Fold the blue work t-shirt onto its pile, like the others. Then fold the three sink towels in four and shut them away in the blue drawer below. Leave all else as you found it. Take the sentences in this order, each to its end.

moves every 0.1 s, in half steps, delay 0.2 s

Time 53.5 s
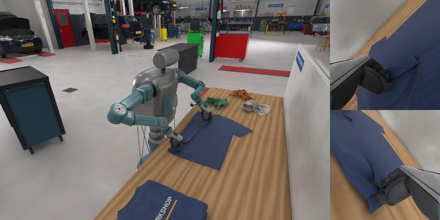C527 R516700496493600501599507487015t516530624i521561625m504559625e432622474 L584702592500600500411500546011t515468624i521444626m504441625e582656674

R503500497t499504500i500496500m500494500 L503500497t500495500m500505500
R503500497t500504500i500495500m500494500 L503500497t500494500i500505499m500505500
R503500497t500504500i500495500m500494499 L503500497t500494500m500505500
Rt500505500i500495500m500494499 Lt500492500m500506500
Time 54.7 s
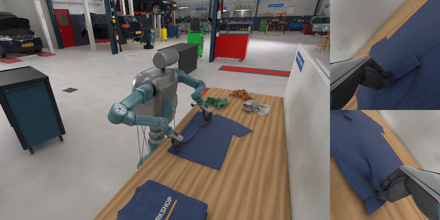C527 R516700495493600501599507487000t516535625i522551626m505549626e433622474 L585702591500600500412500547000t514460625i521453625m504450625e582656674

R510482487501514510500 L528472489505500511500
R513484485501514510500 L533474488507500513500
R512488483503514511500 L536482488507500513500
R512494483503516511500 L538492488507500513500
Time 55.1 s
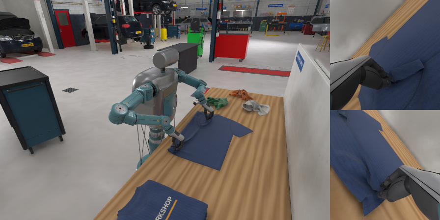C527 R518697493488599503597513480000t515536625i522551626m505549627e436622472 L590697589493600503411492546000t514459625i522453625m504450625e585652671

R512500483503516511500 L540498487507500513500
R513504482501514510500 L538506485507500513500
R513508482503512509500 L537510487505500511500
R512510486503510506500 L531512489504500510500
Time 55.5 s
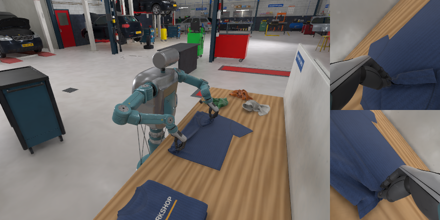C527 R520696490480598506593521470000t515535625i522551626m505549627e442621470 L597696587483598509413481545000t514459625i522453625m504450625e588650667

R507510490503510506500 L524512493503500506500
R504506493 L514508495503500503500
hold
L501502501500500500500
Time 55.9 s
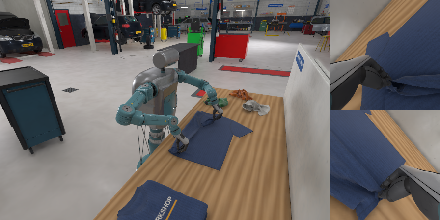C527 R522698487476597510589526463000t515535625i522551626m505549626e446621469 L603698585477597512414474544000t514459625i522453625m504450625e588650663

L500500500
L500500500
hold
hold
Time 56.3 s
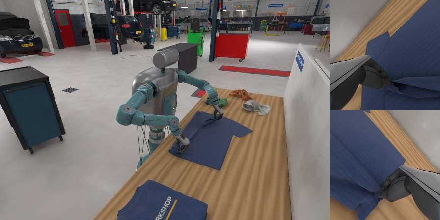C527 R522698487476597510589526463000t515535625i522551626m505549626e446621469 L603698585477597512414474544000t514458625i522453625m504450625e588650663

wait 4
R503506494501504504500 L507504499501500504500
R506510492503508506500 L514508495503500506500
R510512490503508506500 L519510493504500507500
R509510489501508507500 L517510495504500507500e506492486
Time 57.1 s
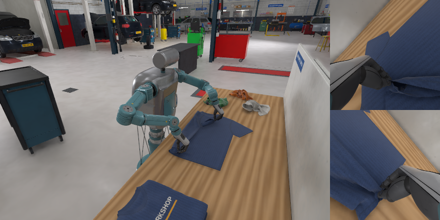C527 R522699486474596511588528462000t515535625i522551626m505548626e448621468 L604699585475596513415472544000t514458625i522453625m504450625e589650662

R507510490503508509500 L516510493503500506500
R507510490504508507500 L514510495503500506500
R504508493 L510506496
L504500499
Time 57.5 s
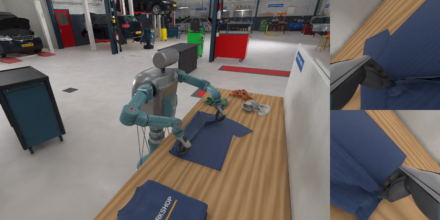C527 R524701484470594515584533457000t515535625i522551626m505548626e452621467 L608701583471594515416467543000t514458624i522453625m504450625e590649659

R500500500
hold
hold
hold
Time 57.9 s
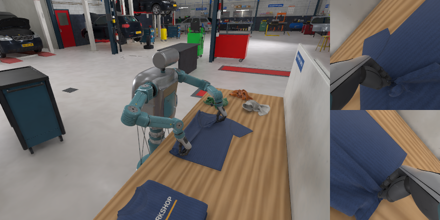C527 R524702484470594516583534456000t515535625i522551626m505548626e453621467 L608701583470594516417466543000t514458624i522453625m504450625e590649659

hold
R503502497t505540480i497475487m501486492 L504502499t506463480i496523487m501512493
R507504496t503525489i498489494m500498496 L507504496t504479490i498509495m501502497
R509506494t501500498i499510500m500512499 L509506494t502505499i501489501m499487500
R509506494t500485499i500521500m500523499 L510506496t501521500i501479501m498482500
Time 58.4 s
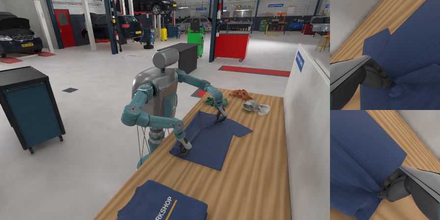C527 R525702483470594516583534456000t515535625i521551626m504549626e453621467 L609702583470594516417466543000t515458624i522452625m507449626e590649658

R509506494t500481500i500521500m500522500 L510504496t501526501i501475501m499484499
R509504494t500481500i500518499m500517499 L509504494t501521500i499480499m500486499
R509502497t500493500i500509499m500507500 L507502496t500508500i498490499m500492500
R510504496t500499500i500507500m500504500 L510504496i499492500m500496501
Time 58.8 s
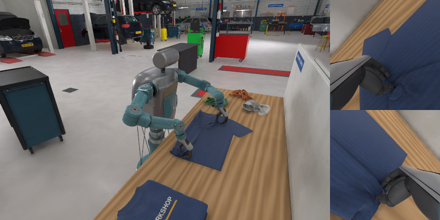C527 R527703482470594516583534456034t515521624i521569625m504571625e455622467 L611703582470594516417466543034t515479625i522431625m504431625e590649657

R516504490i501506501m500503501 L517504492t500499500i499494501m500498501
R521504485 L523504489t500499500
R523504483 L524504488i500494501m499497501
R523504481t500501500i500505501 L526504486
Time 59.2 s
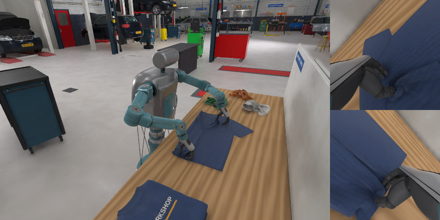C527 R530703480470594516583534456038t515520624i521572624m504573625e458622466 L614702580470594516417466543038t515480624i520428624m504428625e590649655

R523504481t500506499i500500501m500500501 L526504486
R524504482t501510499i500496500m500498500 L526506486
R523504483t501512498i500494499m500496499 L526506486i501494501
R524502482t500508499m500497500e524494499 L527502488501500501500
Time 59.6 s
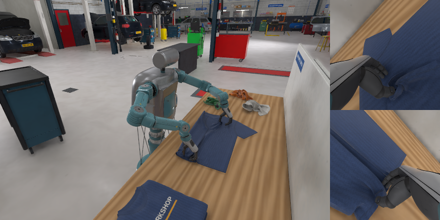C527 R535703477470594516583534457032t515524624i521571625m504572625e462622466 L619702577470594515417466543038t515480624i521427625m504427625e591649650

R533488479t500503500i500499500 L533490485m501497501
R541468477t499498501 L541472480i500495501
R547444474i500501501 L547446474m501500500
R547428474t500497501m500499500 L550428474t500498500m500502499
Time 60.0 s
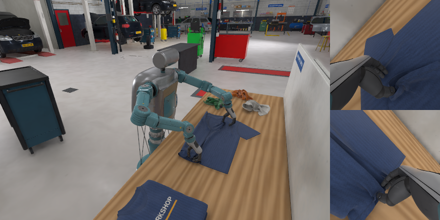C527 R541700473470594516583534457023t516531623i521568624m504569625e468620466 L626700574469594516417465543042t515480624i522422626m504425626e592646644

R543428478t500491501i500505501m500504501 L543428478t500493499i500505499m500504499
R534440484 L533440482t500488498i500509499m500505499
R519464490 L519464490t500501500i500501500m499500500
Ri500502500m500502500 Li500501500m500499500
